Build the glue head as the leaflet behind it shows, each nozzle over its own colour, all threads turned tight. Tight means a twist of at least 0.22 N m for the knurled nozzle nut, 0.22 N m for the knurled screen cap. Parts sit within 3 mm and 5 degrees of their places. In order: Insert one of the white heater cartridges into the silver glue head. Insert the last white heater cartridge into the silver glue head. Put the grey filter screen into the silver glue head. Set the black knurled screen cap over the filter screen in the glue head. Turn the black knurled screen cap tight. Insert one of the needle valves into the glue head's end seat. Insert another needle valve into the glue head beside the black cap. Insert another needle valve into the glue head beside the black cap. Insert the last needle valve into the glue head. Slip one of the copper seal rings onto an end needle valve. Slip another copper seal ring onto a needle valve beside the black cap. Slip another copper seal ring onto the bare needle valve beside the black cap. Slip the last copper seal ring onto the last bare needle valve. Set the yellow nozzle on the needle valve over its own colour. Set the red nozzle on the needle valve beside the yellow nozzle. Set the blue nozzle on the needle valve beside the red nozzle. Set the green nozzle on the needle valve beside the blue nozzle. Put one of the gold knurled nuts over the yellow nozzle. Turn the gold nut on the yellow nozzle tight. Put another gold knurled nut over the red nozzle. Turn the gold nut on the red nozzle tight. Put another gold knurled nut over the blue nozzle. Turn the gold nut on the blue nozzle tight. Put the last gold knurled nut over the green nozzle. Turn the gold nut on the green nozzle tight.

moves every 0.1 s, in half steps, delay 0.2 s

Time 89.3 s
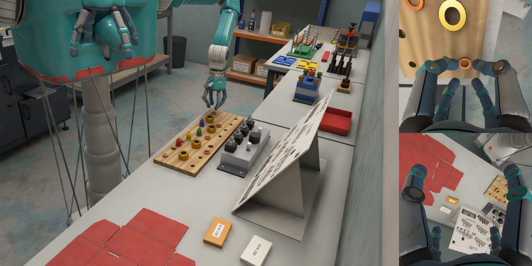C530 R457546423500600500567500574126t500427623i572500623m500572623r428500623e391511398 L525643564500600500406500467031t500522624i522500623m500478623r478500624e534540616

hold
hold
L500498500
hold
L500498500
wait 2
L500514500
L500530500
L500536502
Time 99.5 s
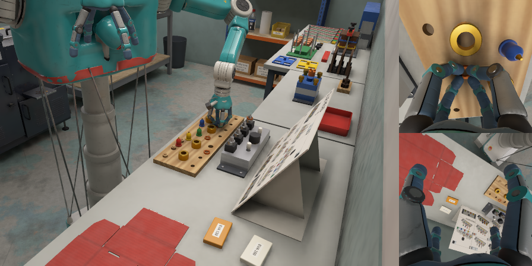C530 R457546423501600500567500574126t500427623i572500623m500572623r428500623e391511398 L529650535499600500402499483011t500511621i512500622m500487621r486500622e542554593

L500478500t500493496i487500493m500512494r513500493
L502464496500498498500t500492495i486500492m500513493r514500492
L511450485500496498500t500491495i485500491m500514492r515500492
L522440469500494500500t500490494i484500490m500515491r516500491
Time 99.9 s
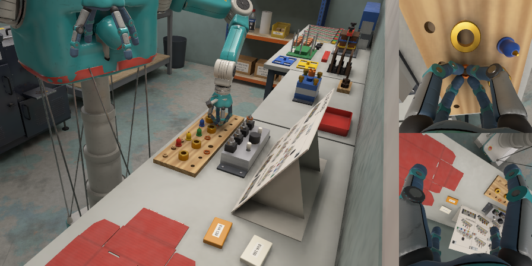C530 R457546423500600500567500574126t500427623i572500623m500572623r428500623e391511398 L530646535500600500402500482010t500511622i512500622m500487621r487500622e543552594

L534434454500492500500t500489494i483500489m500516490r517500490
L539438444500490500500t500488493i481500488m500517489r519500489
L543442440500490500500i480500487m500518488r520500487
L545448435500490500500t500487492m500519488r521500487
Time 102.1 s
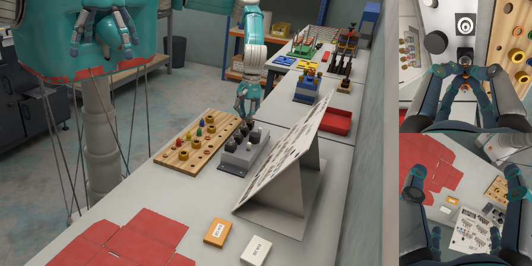C530 R457546423500600500567500574126t500427623i572500623m500572623r428500623e391511398 L550626508500600500406500467010t500511622i512500622m500488622r487500622e546545575

L498522500
L500522502
L500518502
hold
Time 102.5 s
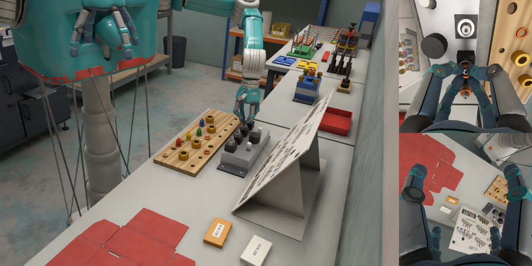C530 R457546423500600500567500574126t500427623i572500623m500572623r428500623e391511398 L550631508500600500405500468010t500511622i512500622m500488622r487500622e546548574

L498502502
hold
hold
L500498500498500502500i476500483
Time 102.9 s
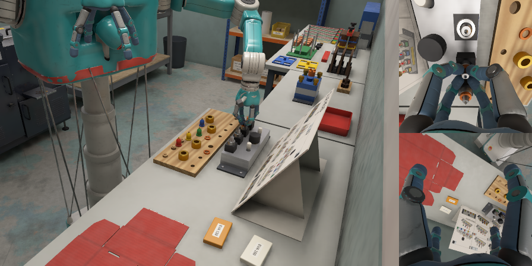C530 R457546423500600500567500574126t500427623i572500623m500572623r428500623e391511398 L549632508500600500405500468010t500511622i512500622m500488622r487500622e546549574

Lt500490493i483500488m500516489r517500489
Lt500502499i497500497m500502497r503500497
L500494502t500510501i508500501m500492501r493500501
L498480500t500512502i510500502m500490502r491500502
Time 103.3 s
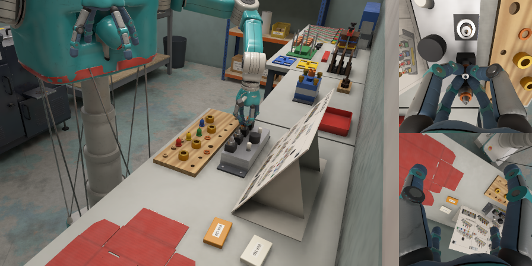C530 R457546423500600500567500574126t500427623i572500623m500572623r428500623e391511398 L550632508499600500405499468010t500511621i512500622m500487621r487500621e546549574

L496462500t500509502i510500502
L486454503
L470458506
L444478507i501500500r499500500
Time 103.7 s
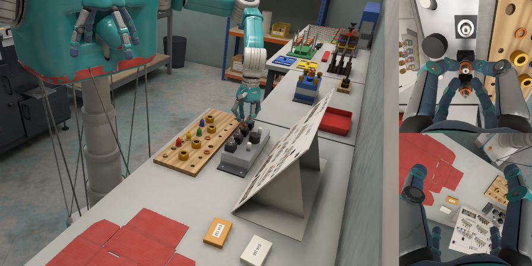C530 R457546423500600500567500574126t500427623i572500623m500572623r428500623e391511398 L549626508499600500405499468030t500522623i521500623m500479623r479500623e546546575

L422500510
L413522513
L410536511
L418548510
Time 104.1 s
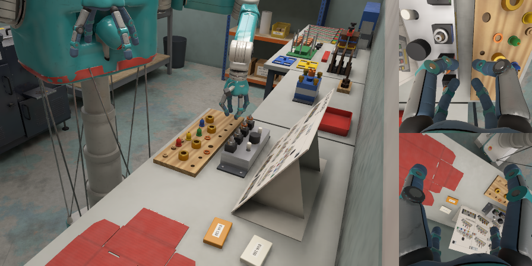C530 R457546423500600500567500574126t500427623i572500623m500572623r428500623e391511398 L534625509500600499405499468031t500522623i522500623m500478623r478500623e546546576

L428552510
L450546507
L472536504
L490520503
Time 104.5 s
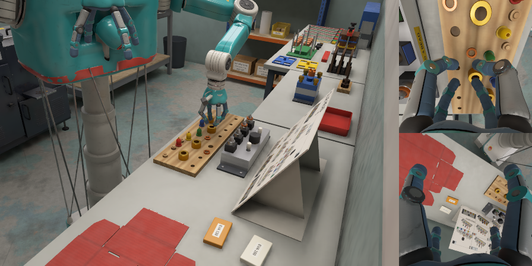C530 R457546423500600500567500574126t500427623i572500623m500572623r428500623e391511398 L519636511499600499405499468031t500522623i522500623m500478623r478500623e545554573

L496506502
hold
hold
L500510500
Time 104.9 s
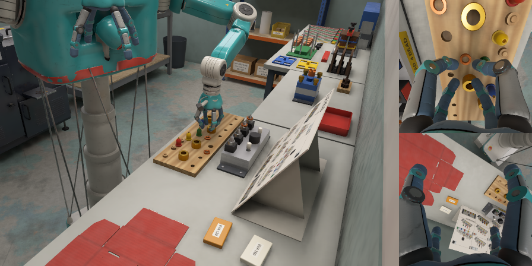C530 R457546423500600500567500574126t500427623i572500623m500572623r428500623e391511398 L518639511499600499405499468031t500522623i522500623m500478623r478500623e544556573

L500526500502500498500
L500538502
L498542502
L498538500
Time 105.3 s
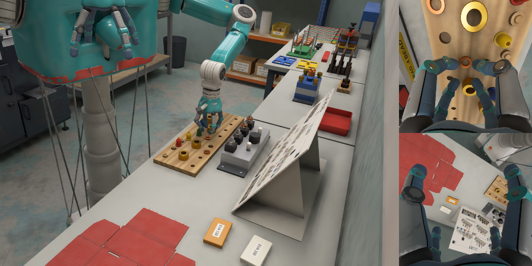C530 R457546423500600500567500574126t500427623i572500623m500572623r428500623e391511398 L518643511500600500405500468031t500522623i522500623m500478623r478500623e544558572

L498528500e496512492
L500512500
hold
L500502502t500495500i496500500m500505500r505500500
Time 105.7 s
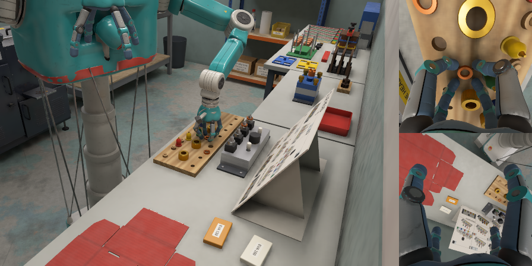C530 R457546423501600500567500574126t500427623i572500623m500572623r428500623e391511398 L518650511500600500405500468031t500522623i522500623m500478623r478500623e542562570

hold
Li495500500
Lt500495500i495500500m500505500r505500500
Li495500500m500505500r505500500
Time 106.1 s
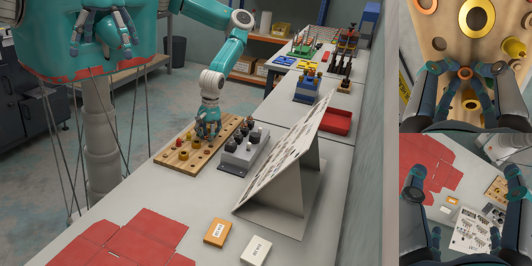C530 R457546423500600500567500574126t500427623i572500623m500572623r428500623e391511398 L518650511500600500405500468023t500518623i519500623m500482623r481500623e542562570

Lt500495500i495500500m500505500
Lt500499500i499500500m500501500r501500500
Lt500494497i491500496m500509496r509500496
L500504502m500509495
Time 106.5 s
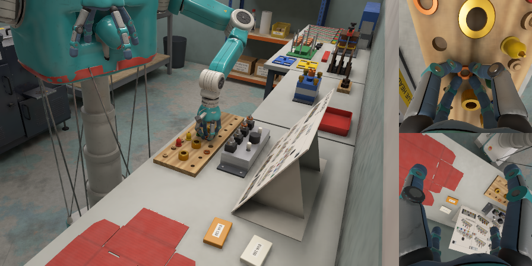C530 R457546423501600500567500574126t500427623i572500623m500572623r428500623e391511398 L518650511500600500405500468018t500515623i515500623m500484623r484500623e542562570

Li492500496
hold
Li495500498m500505499
Li495500498m500506498
L500502502t500498499i493500497m500507497r507500497
